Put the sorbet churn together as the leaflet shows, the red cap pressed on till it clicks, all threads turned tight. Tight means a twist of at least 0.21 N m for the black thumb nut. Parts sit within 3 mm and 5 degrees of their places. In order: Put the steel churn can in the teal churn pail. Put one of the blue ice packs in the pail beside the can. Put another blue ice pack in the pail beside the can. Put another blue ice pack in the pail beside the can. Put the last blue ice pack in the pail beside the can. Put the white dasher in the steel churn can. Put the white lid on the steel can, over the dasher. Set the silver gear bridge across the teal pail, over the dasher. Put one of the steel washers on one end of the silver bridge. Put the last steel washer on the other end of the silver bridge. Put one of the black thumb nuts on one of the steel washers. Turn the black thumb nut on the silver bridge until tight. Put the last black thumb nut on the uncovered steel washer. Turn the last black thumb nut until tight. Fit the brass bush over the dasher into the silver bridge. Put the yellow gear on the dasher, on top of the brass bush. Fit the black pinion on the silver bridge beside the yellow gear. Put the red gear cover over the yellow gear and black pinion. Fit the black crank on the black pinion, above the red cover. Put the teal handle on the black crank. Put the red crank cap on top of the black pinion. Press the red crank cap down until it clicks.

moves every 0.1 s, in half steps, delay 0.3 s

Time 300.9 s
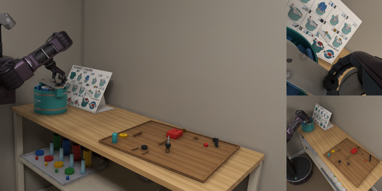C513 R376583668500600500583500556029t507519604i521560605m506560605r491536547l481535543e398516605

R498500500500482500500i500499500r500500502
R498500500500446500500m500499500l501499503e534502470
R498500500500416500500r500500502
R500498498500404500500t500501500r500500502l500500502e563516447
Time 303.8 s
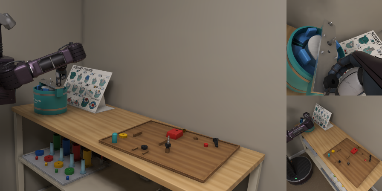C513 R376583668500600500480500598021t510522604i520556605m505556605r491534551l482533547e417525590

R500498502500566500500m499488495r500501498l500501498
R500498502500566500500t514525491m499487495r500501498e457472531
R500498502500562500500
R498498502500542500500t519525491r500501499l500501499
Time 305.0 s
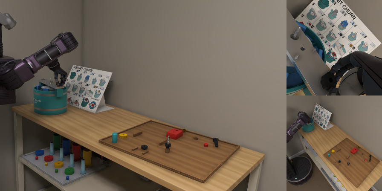C513 R377584667500600500550500586016t506525604i521556605m504551604r492536547l482535543e406516598

Rt504489500i500510500m500511501r500500501l500500501
Rt509489500i499508500m500512500r500497503l500500503
Rt509492500i499505500m500511500r500498505l500499503
Rt506498500m500503500r500499503l501498505
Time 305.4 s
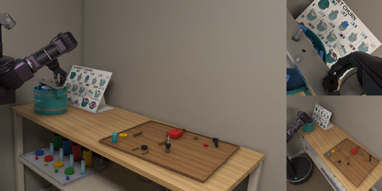C513 R376583668500600500550500586027t503519604i521560605m505558605r492536547l481535543e406516598

Rr500500502l501498503
Rt501502500r500500502
R498486500l500500501
R498464500m500499500r500500502l500500502
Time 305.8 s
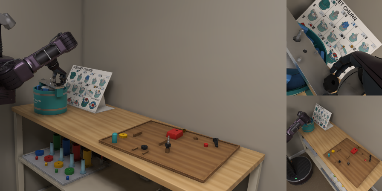C513 R376583668500600500550500587040t512512604i520565605m505566605r492534552l482533548e406516598

R496458499t500501501r500500502
R496472499
Rr500500502
Rr500500501
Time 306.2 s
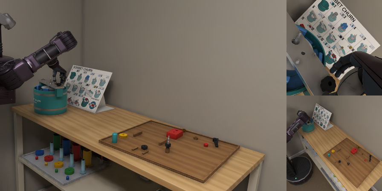C513 R376578668500600500550500587038t512514604i520565605m505565605r492534554l482533550e405514597

hold
R502498500t500498500i500502500m500502500
R517490497500502500500
R540484491500504500500
R576498484500506500500e534504460
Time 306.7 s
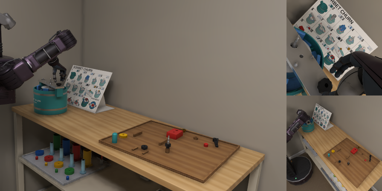C513 R376577668500600500550500587038t512514605i520565605m505565605r492534555l482533550e405514596

R610520478498508500500
R629534474498510500500
R636536471500510500500
R634536469500510498500e551538438
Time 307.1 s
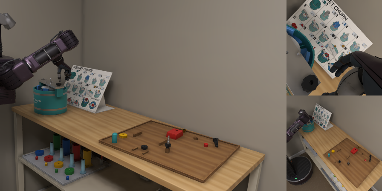C513 R389577665500600500553500585041t512513605i520567605m505567605r492534555l482533550e412515589

R633536463500512498500e544536439
R631536456500512498500e539534436
R628536447500512500500e537538434
R623536440500510500500e531538433
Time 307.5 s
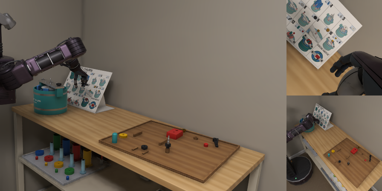C513 R416584659500600500559500581041t512513605i520567605m505567605r492534555l482533550e422523578

R621536434500510498500e527538432
R616534427500510498500e521534431
R613534420500510498500e517534432
R608532415500510500500e513532433
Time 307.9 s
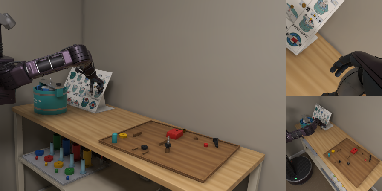C513 R442592648499600500565501576041t512513605i520567605m505567605r492534555l482533550e429530564

R605532408500510500500e510536435
R600532403500510498500e509548431
R595534398498510498500
R590532393498510498500
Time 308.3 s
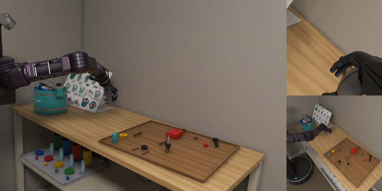C513 R464598632499600500569501572041t512513605i520567605m505567605r492534555l482533550e432537551

R582530390500510500500
R578532383500510500500
R572532379500510498500
R566530378500510498500e489526451
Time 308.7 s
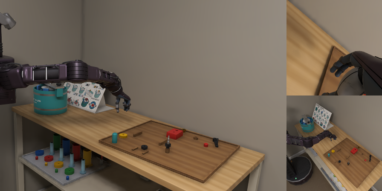C513 R482605611500600500574501567041t512513605i520567605m505567605r492534555l482533550e432545539

R561530373500510500500e490526457
R557530372500510500500e489526463
R555530370498508498500e492530470
R555528374498508498500e495528483
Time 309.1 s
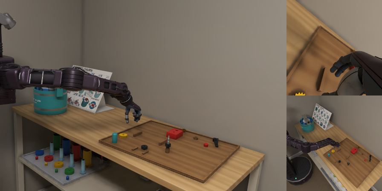C513 R496612587499600500578500562041t512513605i520567605m505567605r492534555l482533550e430551529

R549528385498508500500
R537530411500506500500
R523530443500504498500
R509520473
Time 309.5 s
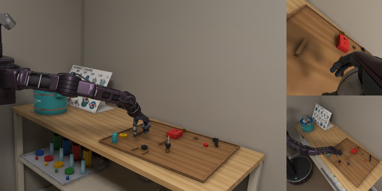C513 R507618562499600500582500558041t512513605i520567605m505567605r492534555l482533550e429557525

hold
R498498500498500500500
hold
hold
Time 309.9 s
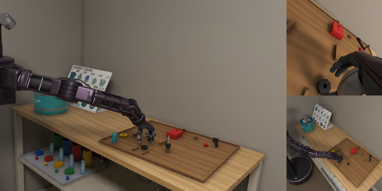C513 R510622555500600500583500556041t512513605i520567605m505567605r492534555l482533550e429561526

hold
hold
R496498501
R495498503
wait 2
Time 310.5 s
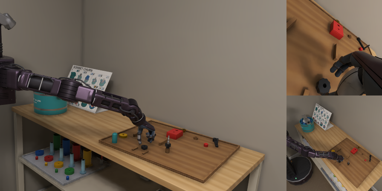C513 R510622555500600500583500556041t512513605i520567605m505567605r492534555l482533550e429561527

hold
R496512499
R496526499
R498532502
R498530502
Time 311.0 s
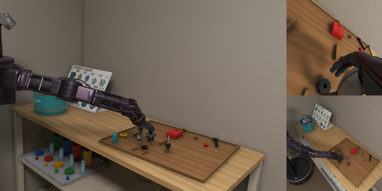C513 R510622555500600500583500556041t512513605i520567605m505567605r492534555l482533550e429561527

R498518502
hold
R496498499
hold
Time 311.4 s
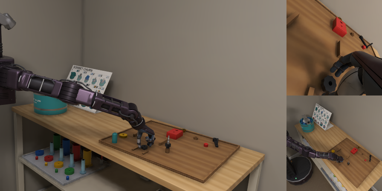C513 R510628555500600500583500556041t512513605i520567605m505567605r492534555l482533550e430565529

hold
Rt500506500i500495500m500496500
hold
Ri500495500m500496500
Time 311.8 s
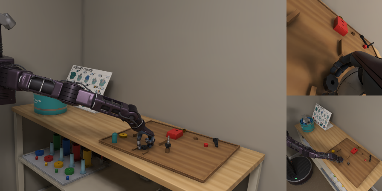C513 R510629555500600500583500556041t512513605i520567605m505567605r492534555l482533550e430565529

Rt500505500i500495500m500496500
Rt500505500i500495500m500496500
Ri500495500m500496500
Rt500505500i500495500m500496500
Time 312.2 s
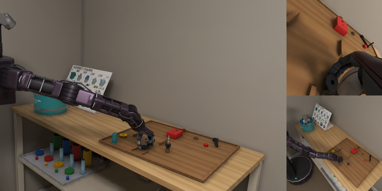C513 R510629555500600500583500556031t512518605i520562605m505563605r492534555l482533550e430565529

Rt500500499i499500500m500496501
Rt500502499i500499499m501500500
Rt501510498i499495499m500498499r500500499l500500499
Rt502518495i499491498m500495497r500500497l501500498
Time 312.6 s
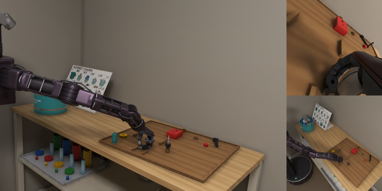C513 R510629555500600500583500556024t512521605i520558606m505558605r492534555l482533550e430565529

Rt502516496m500494498
R498488502m500493498l501500498
R498470502t501515496i499491498r500500498l501500498
R496454501r500500498
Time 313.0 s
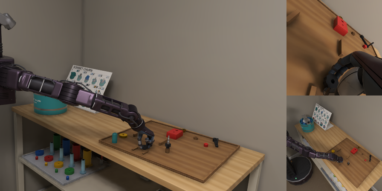C513 R510629555500600500583500556022t513523604i520558605m505558605r492534553l482533549e430565529

R496448501i499490498r500500498l500500498
R496460501t502516495r500500498l500500498
R498478502r500500498
Rm500493497r500500498l500500498
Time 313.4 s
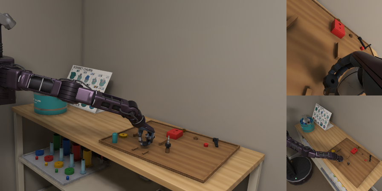C513 R510622555500600500583500556022t512523604i520557606m505558605r492533551l483533547e429561526

hold
hold
R496498501t502517495i498490497r500501499l500501499 B500500501
B500505510
